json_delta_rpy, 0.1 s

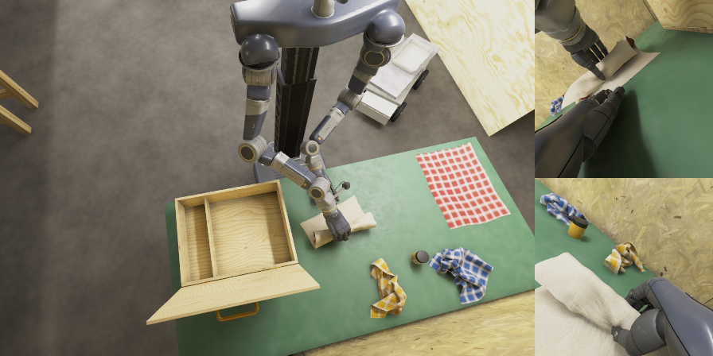R 597 6 883, 24 17 -96, 93 25 28, 11, tips 18 34 123, 21 62 126, 4 59 125, -13 56 122, -28 59 109. L 406 -20 806, 32 8 -94, -94 -12 -33, 30, tips 55 -103 75, 27 -143 97, 4 -153 102, -18 -145 97, -40 -123 85. Base. Camera 774 -347 2060, -38 9 -92, 23 97 0

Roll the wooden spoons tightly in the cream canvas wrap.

{"right": {"position": {"x": -1.2, "y": -0.2, "z": 1.7}, "rotation": {"roll": 0.5, "pitch": -1.6, "yaw": -0.1}, "grip": 0.00}, "left": {"grip": 0.16}}
